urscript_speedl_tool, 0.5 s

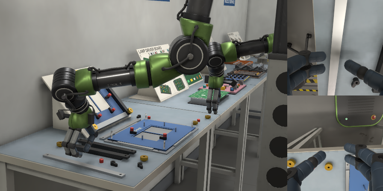R 294 387 1507, 0 100 0, -41 0 -91, 32, tips 0 -25 145, 12 24 146, -12 24 146. L -176 436 1101, -1 100 -2, 49 2 87, 29, tips 0 23 130, 12 -22 131, -12 -23 130. Base. Camera 468, 1 22 98, 100 -3 0

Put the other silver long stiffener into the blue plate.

speedl(in_tool([0.000, 0.000, 0.000, 0.00, 0.00, 0.00]), a=5) # right
rq_move(190) # right
set_thumb([0.000, 0.000, 0.000]) # right
set_index([0.000, 0.000, 0.000]) # right
set_middle([0.000, 0.000, 0.000]) # right
speedl(in_tool([-0.002, 0.002, 0.060, 0.00, 0.00, 0.02]), a=5) # left
rq_move(197) # left
set_thumb([0.000, 0.000, 0.000]) # left
set_index([0.000, 0.000, 0.000]) # left
set_middle([0.000, 0.000, 0.000]) # left
set_base([0.000, 0.000, 0.000])
